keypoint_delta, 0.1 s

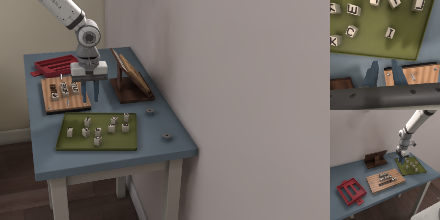R -215 663 1226, -1 100 2, -96 -1 -27, 26. Base. Camera 1596, 2 49 87, 100 -5 0

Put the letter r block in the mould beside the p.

R557501463501500497500501498
